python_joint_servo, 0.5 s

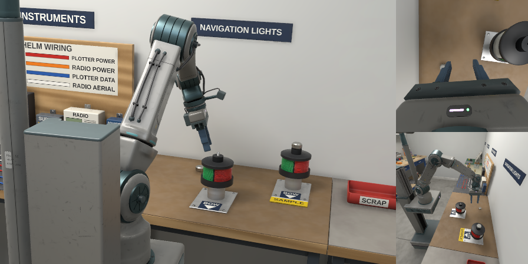R joints 20 31 23 93 -35 61 -79, 602 -99 122, 4 -32 -95, -99 -13 0, 52. Torso joints 502. Camera -878 -347 601, 94 18 -28, 20 -98 4
arm.servo_j([0.346, 0.534, 0.406, 1.622, -0.610, 1.066, -1.383])
arm.gripper.move(0.052)
torso.move(0.502)

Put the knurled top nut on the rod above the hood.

arm.servo_j([0.386, 0.832, 0.483, 1.312, -0.416, 1.087, -1.485])
